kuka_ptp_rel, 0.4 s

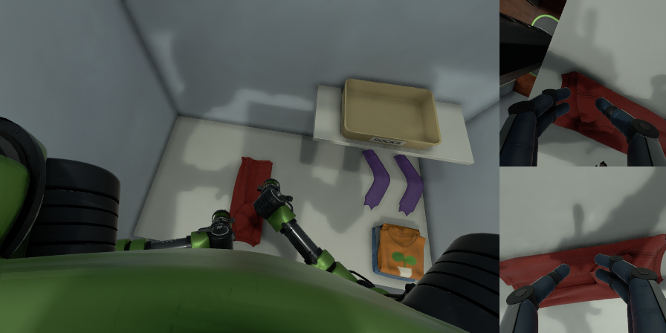R joints -49 -16 105 -34 -63 -117, 333 -10 85, 2 5 -100, -100 8 -1, 35, tips 0 -27 146, 12 25 147, -12 25 147. L joints -70 -38 117 -40 -81 -76, 192 117 81, 2 -8 -100, 90 43 -1, 35, tips 0 26 146, 12 -25 147, -12 -25 147. Torso joints 765. Base. Camera 89 12 967, 39 7 -92, 19 -98 0

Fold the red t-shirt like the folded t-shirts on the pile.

R: PTP_REL {A1 -4.75, A2 -4.01, A3 3.01, A4 -1.05, A5 -1.64, A6 5.88}
R: GRIP(34.3)
L: PTP_REL {A1 3.05, A2 -2.73, A3 -0.30, A4 -0.37, A5 12.85, A6 -10.37}
L: GRIP(35.0)
